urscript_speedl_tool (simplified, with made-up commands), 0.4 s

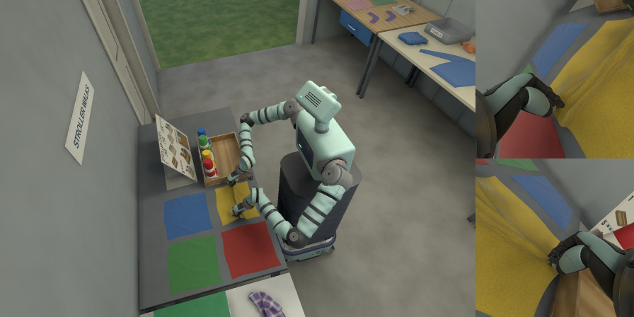R -115 1315 888, -1 100 0, -98 -1 -18, 0, tips 13 41 101, 17 49 105, 5 46 105. L -80 1316 695, 0 100 0, 98 0 18, 0, tips 10 -42 100, 17 -33 102, 4 -46 104. Base. Camera 1356, -5 77 64, 100 7 0

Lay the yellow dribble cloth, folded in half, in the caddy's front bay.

right: speedl(in_tool([0.001, 0.000, -0.015, 0.00, 0.00, 0.00]), a=5)
right: rq_move(255)
right: set_thumb([0.000, 0.000, 0.000])
right: set_index([-0.001, -0.002, -0.002])
right: set_middle([-0.001, -0.002, -0.003])
left: speedl(in_tool([0.000, 0.000, -0.016, 0.00, 0.00, 0.00]), a=5)
left: rq_move(255)
left: set_thumb([0.000, 0.000, 0.000])
left: set_index([0.000, 0.000, 0.000])
left: set_middle([0.000, 0.000, 0.000])
set_base([0.000, 0.000, 0.000])
